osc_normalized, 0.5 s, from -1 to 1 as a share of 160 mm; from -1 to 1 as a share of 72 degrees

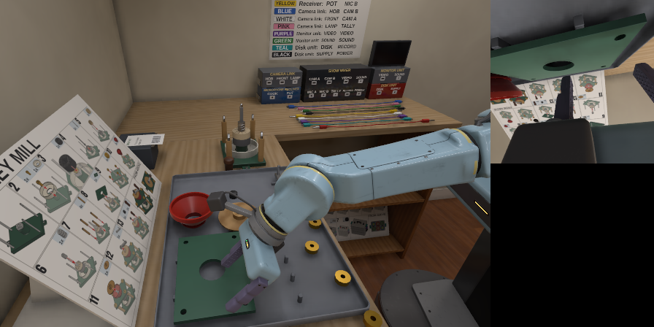R 766 386 58, 62 16 -77, -24 97 0, 72. Camera 710 713 451, 8 -86 -50, -100 -9 0

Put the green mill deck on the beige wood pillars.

[0.108, 0.030, -0.127, 0.000, 0.000, 0.000, -0.99]
